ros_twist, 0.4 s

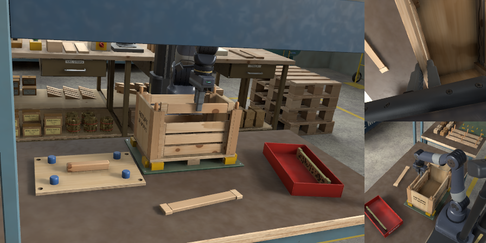R 455 -93 222, 0 -3 -100, -100 0 0, 11. Base. Camera 1649 -641 635, -87 36 -34, 35 93 10

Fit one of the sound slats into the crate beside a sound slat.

twist: {linear: {x: 0.002, y: 0.000, z: -0.012}, angular: {x: 0.00, y: 0.00, z: 0.00}}
gripper: {position: 0.000}
cmd_vel: {linear: {x: 0.000, y: 0.000}, angular: {z: -0.002}}
